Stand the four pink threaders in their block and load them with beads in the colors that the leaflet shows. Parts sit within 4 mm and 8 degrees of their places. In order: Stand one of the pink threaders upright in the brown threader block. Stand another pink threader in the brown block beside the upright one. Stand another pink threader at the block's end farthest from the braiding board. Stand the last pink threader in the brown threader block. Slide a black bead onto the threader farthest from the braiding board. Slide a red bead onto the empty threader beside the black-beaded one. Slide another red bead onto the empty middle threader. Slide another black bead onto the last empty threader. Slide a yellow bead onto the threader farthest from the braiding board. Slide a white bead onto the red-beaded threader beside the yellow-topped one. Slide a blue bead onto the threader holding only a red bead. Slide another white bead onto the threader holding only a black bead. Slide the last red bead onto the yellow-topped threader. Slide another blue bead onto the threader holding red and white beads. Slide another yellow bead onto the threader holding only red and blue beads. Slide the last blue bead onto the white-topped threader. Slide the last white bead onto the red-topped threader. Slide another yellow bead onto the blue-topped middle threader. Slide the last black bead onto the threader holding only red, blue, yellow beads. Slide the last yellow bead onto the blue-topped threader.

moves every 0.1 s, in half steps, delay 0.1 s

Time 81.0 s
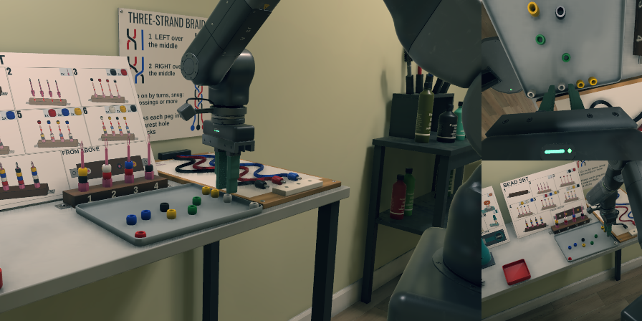C512 R495563472500600500442500581026e525432423

hold
R499508497
R501518498
R502522497
R502516497500500500487
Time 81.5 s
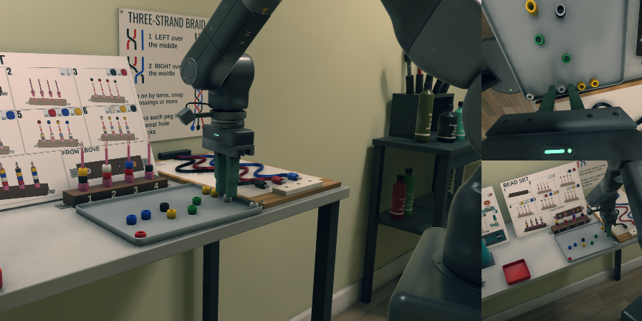C512 R495566472500600500442500581026e524433423

R501510498
hold
R501502498
hold
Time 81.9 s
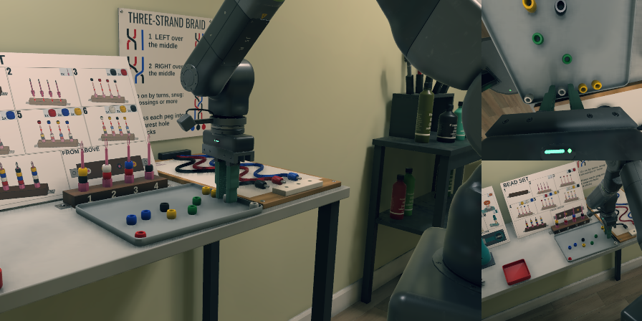C512 R495568472500600500442500581016e523434424

R501500498
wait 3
R501482498500502500500
R498460499500508500500
R488434504502524501500
